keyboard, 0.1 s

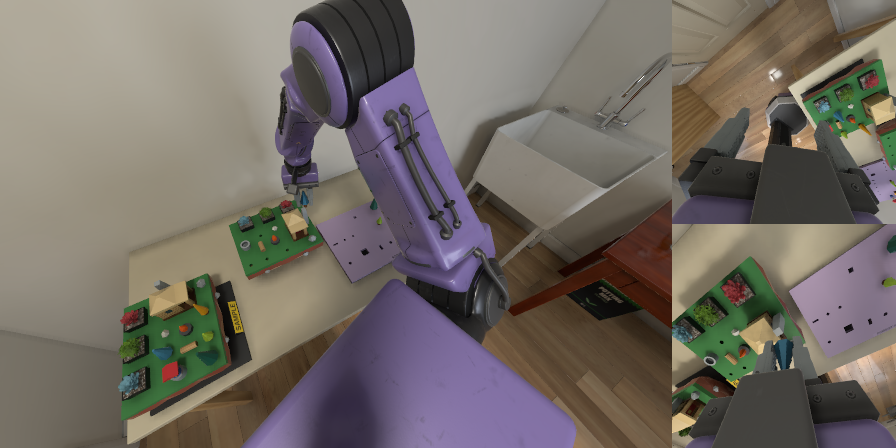R -97 506 473, 0 100 0, 99 0 13, 26. L -523 377 -106, 0 100 0, 26 0 97, 94. Base. Head -45 53. Camera 718, 0 80 60, 100 0 0

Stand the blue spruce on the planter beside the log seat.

R> a22 s7 x26
